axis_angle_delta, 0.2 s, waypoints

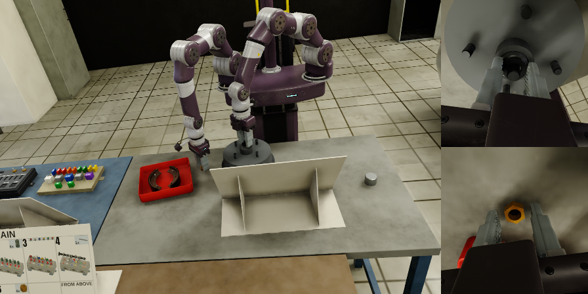R 288 -343 884, 0 0 -100, 77 64 0, 40. L 327 -139 1010, 0 0 -100, -69 -72 0, 30. Base. Camera 1498 -62 1773, -83 -13 -55, -6 99 -15

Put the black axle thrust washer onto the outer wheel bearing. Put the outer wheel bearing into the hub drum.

right position: 0.0 0.0 -0.8; rotation: -0.07 -0.99 -0.13 0.1
left position: 0.0 0.0 -0.1; gripper: 2.0
base: 0.0 0.0 0.0
